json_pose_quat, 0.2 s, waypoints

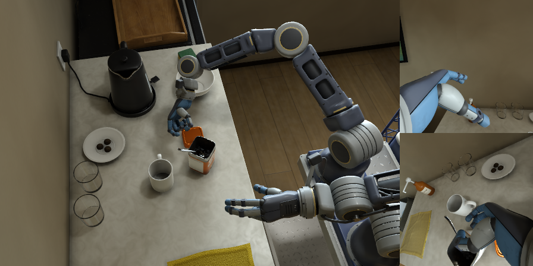R 694 -303 159, -17 94 -30, 76 -7 -65, 14, tips 14 21 90, 14 58 92, 5 36 62, -8 33 55. L 609 49 417, 62 -56 -55, -78 -46 -42, 81, tips 13 11 103, 20 -89 104, 5 -89 105, -8 -34 56. Camera 769 359 1178, -11 -54 -84, -98 18 1
{"right": {"position": [0.694, -0.303, 0.159], "rotation": [0.562, -0.706, -0.387, -0.188], "gripper": 0.014, "thumb": [0.014, 0.021, 0.090], "index": [0.014, 0.058, 0.092], "middle": [0.005, 0.036, 0.062], "ring": [-0.008, 0.033, 0.055]}, "left": {"position": [0.609, 0.049, 0.417], "rotation": [0.049, 0.713, -0.515, 0.474], "gripper": 0.081, "thumb": [0.013, 0.011, 0.103], "index": [0.020, -0.089, 0.104], "middle": [0.005, -0.089, 0.105], "ring": [-0.008, -0.034, 0.056]}}

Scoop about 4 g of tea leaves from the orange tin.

{"right": {"position": [0.696, -0.309, 0.162], "middle": [0.005, 0.036, 0.061], "ring": [-0.008, 0.034, 0.055]}, "left": {"position": [0.608, 0.049, 0.417], "thumb": [0.013, 0.010, 0.103], "ring": [-0.008, -0.033, 0.056]}}
